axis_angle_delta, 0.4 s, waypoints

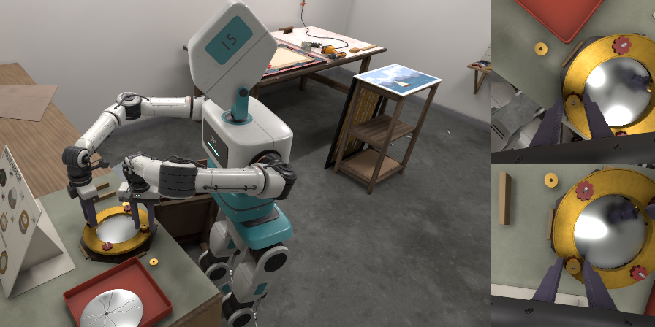R 554 -113 81, 0 1 -100, -25 97 1, 37. L 393 -16 81, 0 1 -100, 89 -46 0, 37. Base. Camera 533 903 969, -41 -72 -56, -89 45 7

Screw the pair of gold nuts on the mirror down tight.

right position: 0.0 0.0 0.0; rotation: -0.02 -0.08 1.00 6.0; gripper: 0.0
left rotation: 0.00 0.00 1.00 6.0; gripper: 0.0
base: 0.0 0.0 0.0
